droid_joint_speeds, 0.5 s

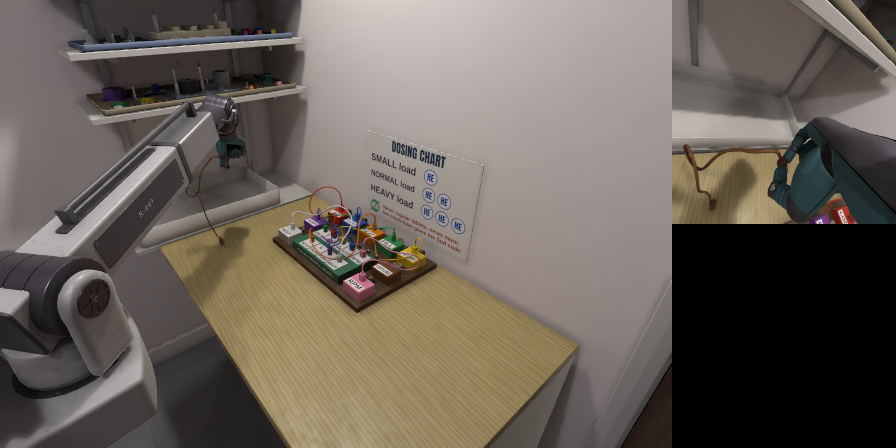R joints -35 102 149 12 -69 -9, 598 452 276, -12 5 -99, 70 71 -5, 0, tips 20 36 105, 19 57 103, 7 32 69, -8 29 64, -17 31 56. Torso joints 702. Base. Camera 69 -609 693, 60 63 -49, 72 -70 -3

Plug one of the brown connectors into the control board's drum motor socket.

[-0.02, 0.08, -0.015, 0.09, -0.15, 0.22, 1.00, -0.004, -0.007, 0.005, -0.003, 0.005, 0.007, 0.000, 0.000, 0.000, 0.000, 0.001, -0.002, 0.000, 0.000, 0.000, 0.000, 0.000, 0.000, 0.000]
